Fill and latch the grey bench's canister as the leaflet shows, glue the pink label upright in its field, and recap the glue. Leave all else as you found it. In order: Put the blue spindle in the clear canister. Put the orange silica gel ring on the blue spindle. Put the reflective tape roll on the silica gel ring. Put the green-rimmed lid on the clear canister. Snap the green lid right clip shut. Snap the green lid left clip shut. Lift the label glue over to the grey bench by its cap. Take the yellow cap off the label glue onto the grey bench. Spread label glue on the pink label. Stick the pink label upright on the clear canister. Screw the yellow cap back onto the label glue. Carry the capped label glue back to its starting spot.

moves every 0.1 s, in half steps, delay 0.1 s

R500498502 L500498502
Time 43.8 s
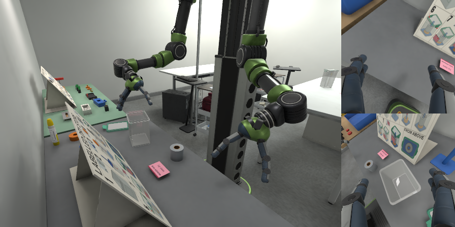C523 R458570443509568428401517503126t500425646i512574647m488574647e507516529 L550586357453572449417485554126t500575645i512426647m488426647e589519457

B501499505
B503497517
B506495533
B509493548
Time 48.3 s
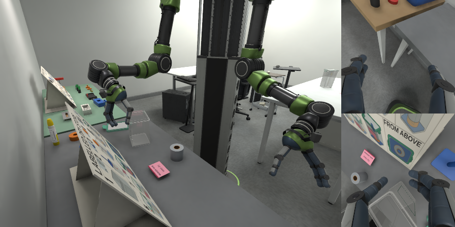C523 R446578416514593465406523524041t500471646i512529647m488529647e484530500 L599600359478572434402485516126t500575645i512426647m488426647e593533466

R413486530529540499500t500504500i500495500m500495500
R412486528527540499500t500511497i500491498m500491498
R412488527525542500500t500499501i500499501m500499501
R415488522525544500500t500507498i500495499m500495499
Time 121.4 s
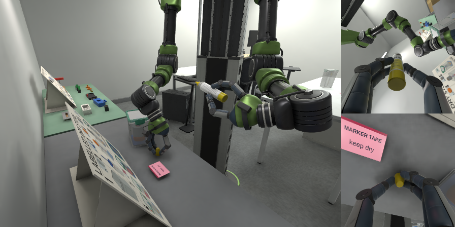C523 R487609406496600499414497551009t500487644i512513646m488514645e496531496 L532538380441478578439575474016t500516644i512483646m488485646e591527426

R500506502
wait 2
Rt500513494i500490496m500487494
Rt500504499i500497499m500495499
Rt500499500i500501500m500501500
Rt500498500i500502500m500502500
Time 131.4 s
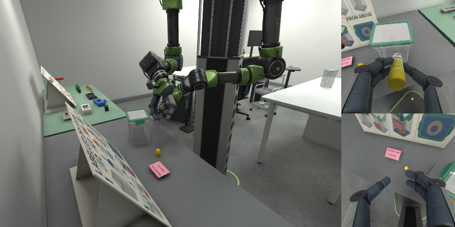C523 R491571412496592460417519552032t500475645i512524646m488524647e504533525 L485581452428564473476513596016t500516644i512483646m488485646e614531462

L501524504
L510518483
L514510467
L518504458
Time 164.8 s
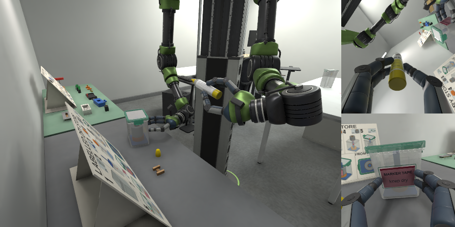C523 R474597443406503466466500594067t500457646i512542647m488542647e494532530 L529536384441479578439575474016t500517644i512483646m488485645e590528429

R517500510
R535498516
R544498518501496496500
R543498516499492488500
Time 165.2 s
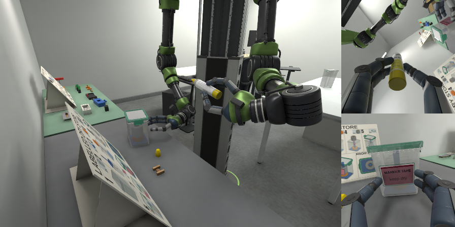C523 R477597444406503465465500594068t500457646i512542647m488542647e493532530 L529536383441479578439575474016t500517644i512483646m488485645e590528429

R533498508500486477500
R525500500500482469500
R518500491503476462500
R517502485504474460500
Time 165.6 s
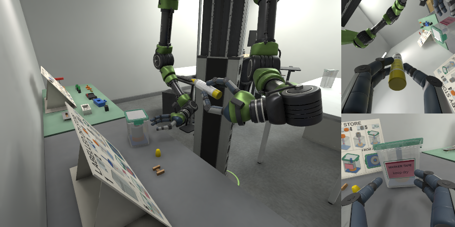C523 R483597444411517457457506590068t500457646i512542647m488542647e487530535 L529536383441479578439575474016t500517644i512483646m488485645e590528429

R516502482506474457500
R517504477508474457500
R518504475508472459500
R520504472510472458500
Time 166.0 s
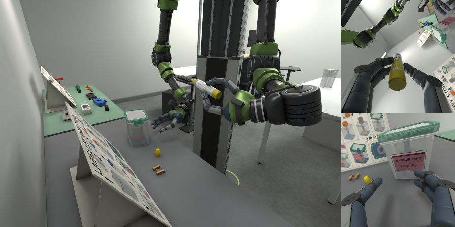C523 R485599440425538446447514584068t500457646i512542647m488542647e485527545 L529536384441479578439575474016t500517644i512483646m488485645e590528429

R519504470512472460500
R519502470517474461500
R517500471518476465500
R517500471517480469500
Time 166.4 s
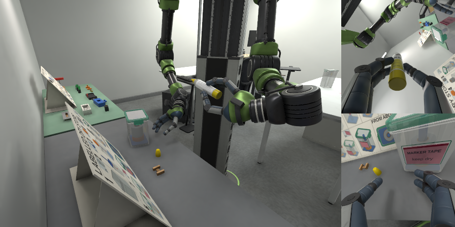C523 R489600435443557441440520577068t500457646i512542647m488542647e492525552 L529536384441479578439575474016t500517644i512483646m488485645e590528429

R517498469517482471500
R517498463521482470500
R516496457527482466500
R515496453535484466500
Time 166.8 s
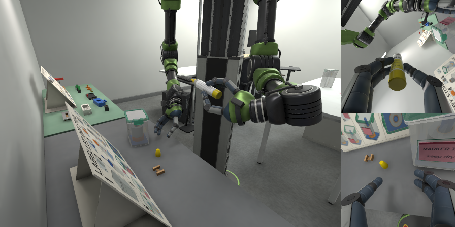C523 R492600429461571442435523573068t500457646i512542647m488542647e500526551 L529536384441479578439575474016t500517644i512483646m488485645e590528429

R514496449537488468500 Lt500480491i500517493m500514495
R511494446540490469500
R506492443542494471500
R499490440545496472500
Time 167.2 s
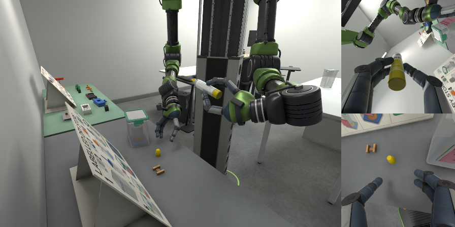C523 R494600420478587457435520573068t500457646i512542647m488542647e504530540 L529536383441479578439575474016t500516644i512483646m488485646e590528429

R493488440545500474500
R481486443545504474500
R472484447544508477500
R466486455542508479500
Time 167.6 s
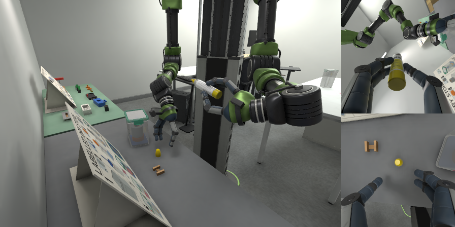C523 R493599412490597476437512577068t500457646i512542647m488542647e503533525 L529536383441479578439575474016t500516644i512483646m488485646e590528429

R464486464537508482500
R470488472530508486500
R477490483521506493500
hold
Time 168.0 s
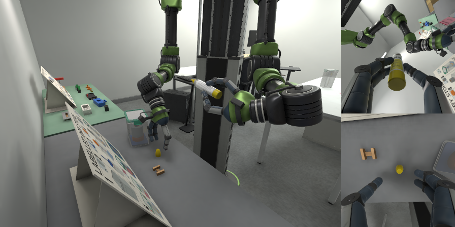C523 R488597407499600496441502581068t500457646i512542647m488542647e499533508 L529537383441479578439575474016t500516644i512483646m488485646e590528429

R493496498506502499500
hold
hold
hold
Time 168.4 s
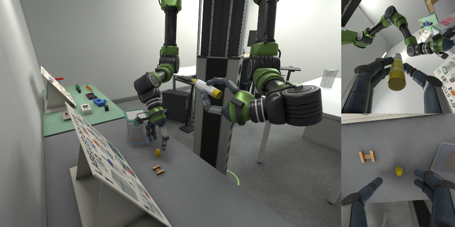C523 R486597406500600500443500582068t500457646i512542647m488542647e498532504 L529536384441479578439575474016t500516644i512483646m488485646e590528429

R500520502t500505500i500495500m500495500
R500540502t500512500i500488500m500488500
R501556504t500512500i500488500m500488500
R500560502t500512500i500488500m500488500
R500552502t500502500i500498500m500498500
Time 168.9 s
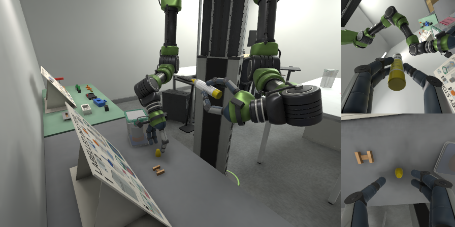C523 R487603406500600500443500582047t500468646i512532647m488532647e498532503 L529537383441479578439575474016t500516644i512483646m488485646e590528429

R500540502t500503499i500497499m500497499
R500524502t500501500i500499500m500499500
Rt500504499i500497499m500497499
Ri500498500
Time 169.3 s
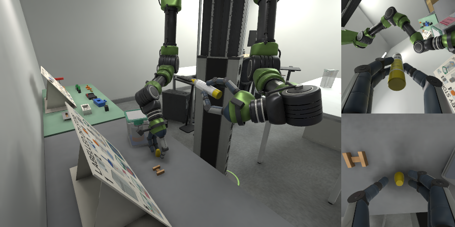C523 R487609406500600500442500582039t500472645i512528646m488528646e498532501 L529537383441479578439575474016t500516644i512483646m488485646e590528429

Rt500501500i500500501m500499500
Rt500501500i500499500m500499500
Rt500501501i500497501m500498501
Rt500503500i500497500m500498500
Rt500510497i500492498m500493498
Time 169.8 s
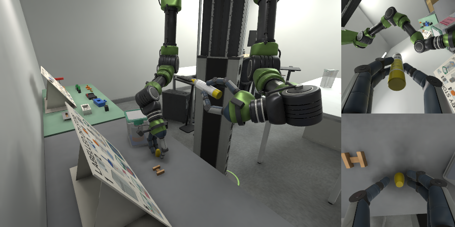C523 R487609406500600500443500582033t500475645i512525647m488525647e498532501 L529537383441479578439575474016t500516644i512483646m488485646e590528429

Rt500506500i500493500m500494500
Rt500509501i500489500m500489501
Rt500503500i500497500m500497500
Rt500514494i500489496m500489496
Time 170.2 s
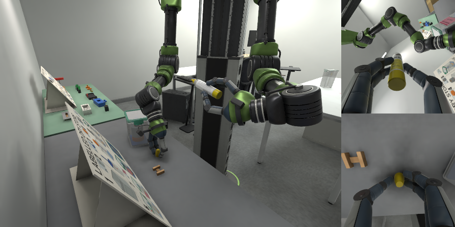C523 R487609406500600500443500582017t500483645i512517647m488518647e498532502 L529536383441479578439575474016t500516644i512483646m488485646e590528429

Rt500501500i500499500m500499500
Rt500507498i500493498m500493498
Rt500514495i500486496m500487496
Rt500521490i500482493m500482493
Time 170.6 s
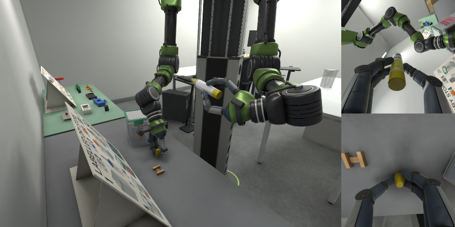C523 R487609406500600500443500582012t500486644i512515646m488515646e498532502 L529536383441479578439575474016t500516644i512483646m488485646e590528429

R499496502
R499478502
R500458502500498500500
R503450503495490505500
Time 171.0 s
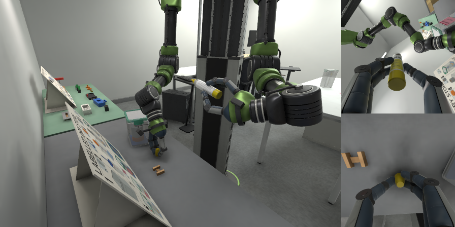C523 R486607406500600500442500582010t500487644i512514646m488514646e498532502 L529537383441479578439575474016t500516644i512483646m488485646e590528429

R503454503491480513500
R505462505486470520500
R505464505486464524500
R507464504484460527500
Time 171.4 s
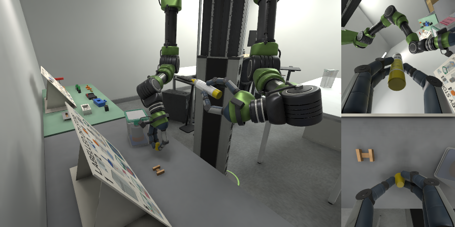C523 R487600406491599493432499573010t500487644i512514646m488514646e499533506 L529536383441479578439575474016t500516644i512483646m488485646e590528429

R509464504482460527500
R510466506482460527500
R510464506482460527500
R512464505484458527500
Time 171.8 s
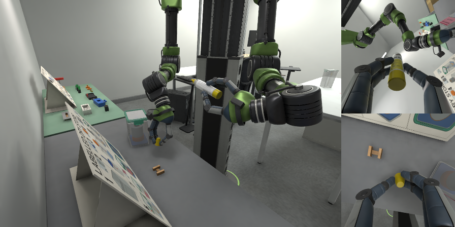C523 R488595406481597483420494559010t500487644i512514646m488514646e500533510 L529537383441479578439575474016t500516644i512483646m488485646e590528429

R512464505484458527500
R512466507484458527500
R512464507482460527500
R510464508482460527500
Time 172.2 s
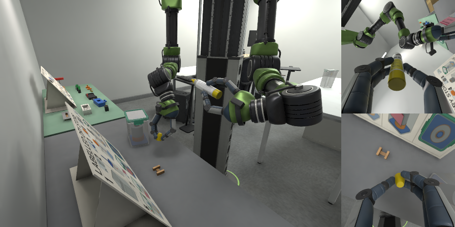C523 R490589406471590467409485538010t500487644i512514646m488514646e501533517 L529537383441479578439575474016t500516644i512483646m488485646e590528429

R510464506482460527500
R512464507484458527500
R512464505484458527500 Lt500481492m500515494
R512464507485458529500
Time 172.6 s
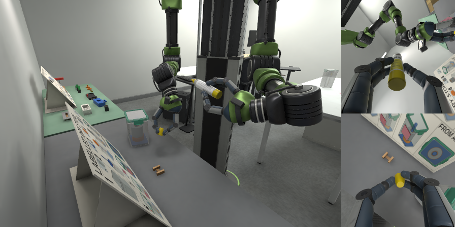C523 R491583407468581452405473518010t500487644i512514646m488514646e502533523 L529536383441479578439575474016t500516644i512483646m488485646e590528429

R512464505483460529500
R512464507485460529500
R512462507484460527500
R510462508484460527500t500518492m500483493
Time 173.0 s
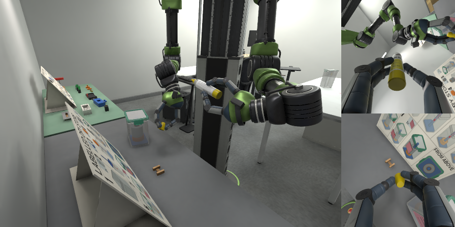C523 R493577407468571438409459500010t500487644i512514646m488514646e502532528 L529536383441479578439575474016t500516644i512483646m488485646e590528429

R510464508484458527500
R512464505485458529500
R512464507485460529500
R512462505485460529500
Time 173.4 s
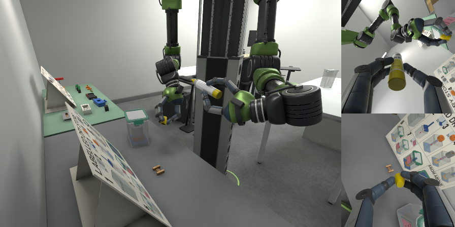C523 R495572407473562427416447486010t500487644i512514646m488514646e503532532 L529536383441479578439575474016t500516644i512483646m488485646e590528429

R512462507485460529500
R512462507485460531500
R512462505485460531500
R512462505485460531500
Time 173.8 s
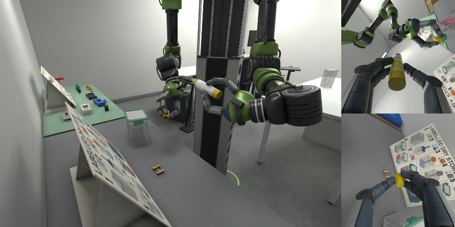C523 R497565408482551416433431473010t500487644i512514646m488514646e503531536 L529536383441479578439575474016t500516644i512483646m488485646e590528429

R512462505485460529500
R512462505485460529500
R512462505485460531500
R512462505485460531500
